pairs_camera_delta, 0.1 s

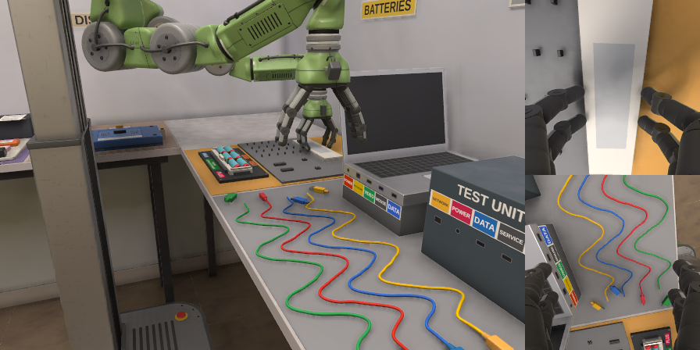R 107 -74 735, 1 95 33, -99 5 -11, 126, tips 18 -74 147, 18 74 147, -18 74 147, -18 -74 147. L 179 -102 1307, 2 94 33, 94 -12 31, 60, tips 18 38 147, 18 -38 147, -18 -38 147, -18 38 147. Base. Camera 356, -1 -95 -33

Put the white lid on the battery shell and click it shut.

R: position x=+0 y=+0 z=+0 index index_x=+0 index_y=+0 index_z=+0 middle middle_x=+0 middle_y=+0 middle_z=+0 | L: position x=+1 y=+1 z=+0 grip=-2 thumb thumb_x=+0 thumb_y=-2 thumb_z=+0 index index_x=+0 index_y=+0 index_z=+0 middle middle_x=+0 middle_y=+1 middle_z=+0 ring ring_x=+0 ring_y=-3 ring_z=+0 | base forward=+0 left=+0 turn_left=+0.0
